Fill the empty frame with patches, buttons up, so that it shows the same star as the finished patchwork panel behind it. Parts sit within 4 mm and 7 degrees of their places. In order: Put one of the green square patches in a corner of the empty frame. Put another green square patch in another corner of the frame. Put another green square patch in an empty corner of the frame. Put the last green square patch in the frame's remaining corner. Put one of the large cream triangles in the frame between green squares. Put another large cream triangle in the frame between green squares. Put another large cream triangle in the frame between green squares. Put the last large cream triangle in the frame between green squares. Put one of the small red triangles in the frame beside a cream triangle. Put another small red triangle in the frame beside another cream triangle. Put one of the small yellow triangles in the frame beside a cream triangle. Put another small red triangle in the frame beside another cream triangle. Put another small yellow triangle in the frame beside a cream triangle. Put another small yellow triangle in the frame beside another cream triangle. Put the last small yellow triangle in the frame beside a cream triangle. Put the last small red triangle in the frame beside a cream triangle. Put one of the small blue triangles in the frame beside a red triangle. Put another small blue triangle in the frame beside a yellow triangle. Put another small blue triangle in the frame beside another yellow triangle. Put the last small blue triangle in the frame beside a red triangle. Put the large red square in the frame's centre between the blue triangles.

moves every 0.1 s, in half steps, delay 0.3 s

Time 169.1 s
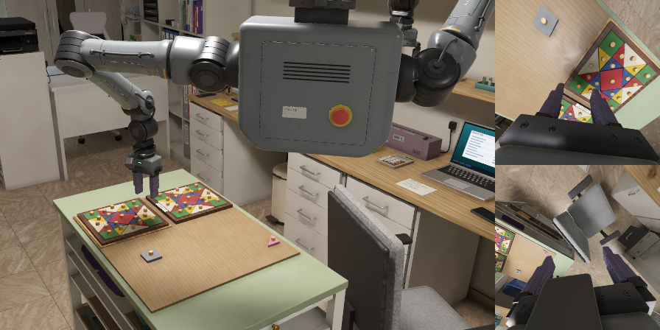C523 R612585642500600500598500482094e643507574 L421680617500600500413500549050e394562568

hold
hold
hold
hold
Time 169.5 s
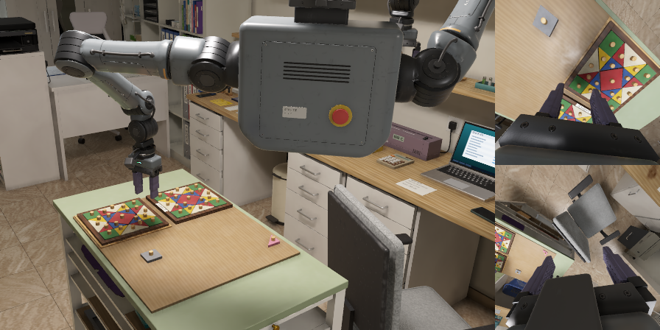C523 R612585642500600500598500482094e643507574 L421680617500600500413500549050e394562568

done
